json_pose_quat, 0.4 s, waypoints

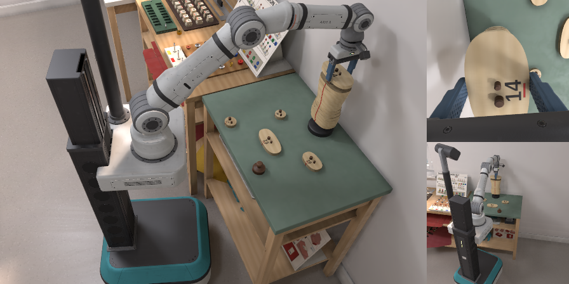R 724 136 286, -1 0 -100, -96 -29 0, 75. Base. Camera 183 -897 1156, 6 65 -76, 100 -8 1
{"arm": {"position": [0.724, 0.136, 0.286], "rotation": [0.000, -0.804, 0.595, 0.004], "gripper": 0.075}, "base": [0.000, 0.000, 0.000]}

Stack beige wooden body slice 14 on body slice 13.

{"arm": {"position": [0.724, 0.134, 0.285], "rotation": [0.000, -0.804, 0.595, 0.002], "gripper": 0.064}}
